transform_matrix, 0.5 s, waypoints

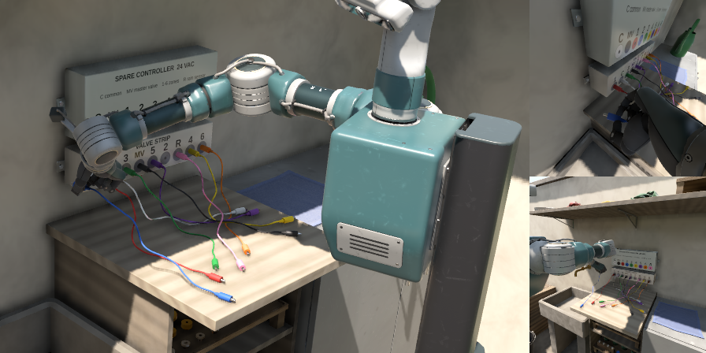R 691 -102 131, 47 -1 -88, 0 -100 1, 1, tips 17 35 106, 19 58 108, 6 45 62, -10 44 55, -22 42 51. Base. Camera -255 1251 864, 35 -86 -38, -91 -41 9
matrix: 0.884 0.003 0.468 0.691 0.006 -1.000 -0.006 -0.102 0.468 0.008 -0.884 0.131; gripper: 0.001; thumb: 0.017 0.035 0.106; index: 0.019 0.058 0.108; middle: 0.006 0.045 0.062; ring: -0.010 0.044 0.055; little: -0.022 0.042 0.051
base: 0.000 0.000 0.000

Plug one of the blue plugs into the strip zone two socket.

matrix: 0.883 0.023 0.468 0.687 0.023 -1.000 0.005 -0.125 0.468 0.007 -0.884 0.290; gripper: 0.000; thumb: 0.020 0.044 0.102; index: 0.020 0.049 0.103; middle: 0.006 0.045 0.063; ring: -0.011 0.044 0.055
